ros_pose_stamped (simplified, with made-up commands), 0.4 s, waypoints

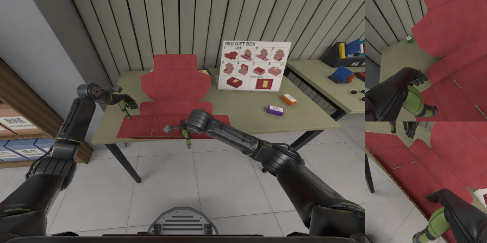R 461 -13 803, -10 -3 -99, 96 26 -10, 96, tips 15 -8 123, 21 105 125, 6 104 126, -12 107 121, -28 103 103. L 600 268 840, -11 -34 -93, -99 8 8, 70, tips 15 -4 125, 21 -89 126, 4 -89 125, -12 -90 122, -28 -91 108. Base. Head 0 49. Camera 98 1 1333, 66 0 -75, 0 -100 0
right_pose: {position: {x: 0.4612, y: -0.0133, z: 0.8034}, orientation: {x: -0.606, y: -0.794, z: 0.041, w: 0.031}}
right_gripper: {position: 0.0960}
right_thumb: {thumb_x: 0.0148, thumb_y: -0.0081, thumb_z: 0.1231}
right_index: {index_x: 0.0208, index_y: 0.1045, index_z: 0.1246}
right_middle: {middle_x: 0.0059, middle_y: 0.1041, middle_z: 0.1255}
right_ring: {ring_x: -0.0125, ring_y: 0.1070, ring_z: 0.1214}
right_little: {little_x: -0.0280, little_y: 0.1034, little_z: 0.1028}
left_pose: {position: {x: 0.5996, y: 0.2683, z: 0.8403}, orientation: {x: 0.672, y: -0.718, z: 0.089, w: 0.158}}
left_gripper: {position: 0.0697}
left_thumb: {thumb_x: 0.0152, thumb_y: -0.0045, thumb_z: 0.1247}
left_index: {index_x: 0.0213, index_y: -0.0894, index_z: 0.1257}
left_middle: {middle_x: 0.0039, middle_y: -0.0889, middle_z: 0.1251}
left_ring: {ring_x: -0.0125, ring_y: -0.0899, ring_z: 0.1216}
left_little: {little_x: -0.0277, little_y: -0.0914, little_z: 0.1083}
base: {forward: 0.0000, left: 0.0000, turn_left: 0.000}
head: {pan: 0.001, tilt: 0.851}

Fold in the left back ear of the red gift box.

right_pose: {position: {x: 0.4547, y: -0.0152, z: 0.7864}, orientation: {x: -0.604, y: -0.793, z: 0.067, w: 0.054}}
right_gripper: {position: 0.0818}
right_thumb: {thumb_x: 0.0155, thumb_y: -0.0080, thumb_z: 0.1233}
right_index: {index_x: 0.0208, index_y: 0.1064, index_z: 0.1243}
right_middle: {middle_x: 0.0059, middle_y: 0.0921, middle_z: 0.1285}
right_ring: {ring_x: -0.0125, ring_y: 0.1073, ring_z: 0.1219}
right_little: {little_x: -0.0283, little_y: 0.1049, little_z: 0.1024}
left_pose: {position: {x: 0.6440, y: 0.2532, z: 0.8336}, orientation: {x: 0.654, y: -0.735, z: 0.083, w: 0.160}}
left_gripper: {position: 0.0698}
left_thumb: {thumb_x: 0.0153, thumb_y: -0.0042, thumb_z: 0.1247}
left_index: {index_x: 0.0215, index_y: -0.0887, index_z: 0.1251}
left_middle: {middle_x: 0.0039, middle_y: -0.0880, middle_z: 0.1252}
left_ring: {ring_x: -0.0125, ring_y: -0.0897, ring_z: 0.1216}
left_little: {little_x: -0.0276, little_y: -0.0921, little_z: 0.1083}
base: {forward: 0.0000, left: 0.0000, turn_left: -0.001}
head: {pan: 0.003, tilt: 0.851}
